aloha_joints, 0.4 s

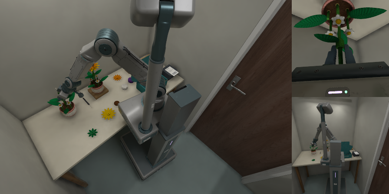R joints -59 37 -1 109 40 -5 145, 399 524 191, 38 49 -78, -79 61 0, 20. Torso joints 601. Base. Camera -379 415 1019, 48 -38 -79, -54 -84 8
[-1.031, 0.641, -0.015, 1.902, 0.703, -0.089, 2.529, 0.18, 0.601, 0.000, 0.000, 0.000]

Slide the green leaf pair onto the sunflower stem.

[-1.035, 0.648, -0.021, 1.896, 0.706, -0.079, 2.529, 0.31, 0.601, 0.000, 0.000, 0.000]
